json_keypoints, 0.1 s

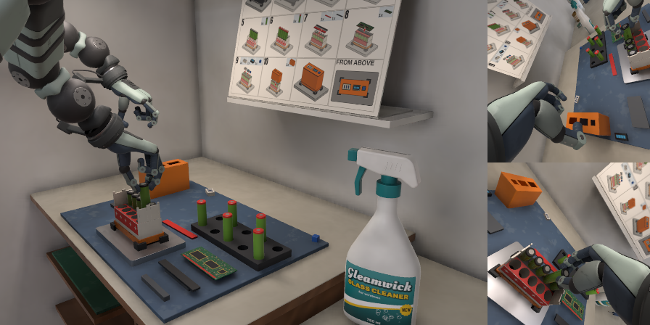R 457 33 125, 7 -2 -100, 100 5 7, 11, tips 13 27 104, 20 50 105, 6 51 105, -8 36 47. L 545 262 185, 0 0 -100, -70 71 0, 31, tips 12 -9 91, 13 -70 92, 5 -37 62, -8 -34 55. Base. Camera 192 -672 378, 55 79 -28, 81 -58 -2
{"right": {"points": [448.9, 35.5, 245.1, 442.0, 32.5, 124.3, 472.6, 34.0, 126.4], "thumb": [12.5, 27.2, 104.3], "index": [20.0, 49.8, 105.2], "middle": [5.9, 51.3, 104.8], "ring": [-8.2, 35.7, 47.2]}, "left": {"points": [544.4, 262.0, 305.4, 526.9, 280.4, 185.3, 562.9, 243.8, 185.4], "thumb": [12.4, -9.3, 91.0], "index": [12.6, -69.8, 91.7], "middle": [5.2, -36.6, 62.2], "ring": [-8.4, -34.0, 55.3]}, "base": [0.0, 0.0, 0.000]}

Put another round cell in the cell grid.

{"right": {"points": [453.0, 37.1, 240.4, 448.9, 33.6, 120.1, 468.8, 34.6, 121.1], "thumb": [14.2, 41.0, 99.7], "index": [19.2, 42.8, 103.0], "middle": [5.4, 44.3, 102.0], "ring": [-8.2, 35.3, 47.6]}, "left": {"points": [543.7, 262.6, 305.6, 526.2, 281.0, 185.5, 562.3, 244.3, 185.7], "thumb": [12.3, -9.2, 90.9], "index": [12.3, -69.9, 91.6], "middle": [5.2, -36.7, 62.3], "ring": [-8.3, -34.0, 55.4]}, "base": [-0.1, 0.1, 0.000]}
